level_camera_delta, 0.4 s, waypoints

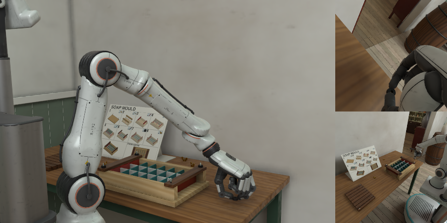R 232 526 1231, 2 100 -1, 97 -2 -26, 3, tips 24 48 154, 26 82 157, 9 64 89, -14 60 80, -31 60 73. Base. Camera 558, 0 16 99, 100 2 0

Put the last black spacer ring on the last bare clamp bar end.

R368442526502511495497t501510496i502490495m500500500r500501499l500500500 B500500500
